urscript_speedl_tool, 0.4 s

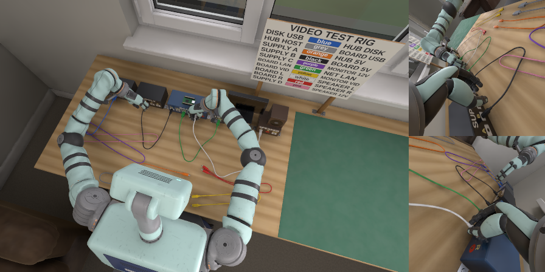R -54 996 501, -1 100 -3, -98 0 18, 5, tips 15 33 105, 22 49 106, 6 50 107. L -304 941 528, 2 100 6, -96 0 29, 20, tips 13 -23 105, 20 -56 105, 5 -56 106. Base. Camera 1792, -1 93 38, 100 1 0

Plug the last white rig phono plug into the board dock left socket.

speedl(in_tool([-0.005, 0.010, 0.002, 0.00, 0.00, 0.00]), a=5) # right
rq_move(255) # right
set_thumb([0.000, 0.000, 0.000]) # right
set_index([0.000, 0.000, 0.000]) # right
set_middle([0.000, 0.000, 0.000]) # right
speedl(in_tool([0.000, 0.000, 0.000, 0.00, 0.00, 0.00]), a=5) # left
rq_move(189) # left
set_thumb([0.000, 0.000, 0.000]) # left
set_index([0.000, 0.000, 0.000]) # left
set_middle([0.000, 0.000, 0.000]) # left
set_base([0.000, 0.000, 0.000])
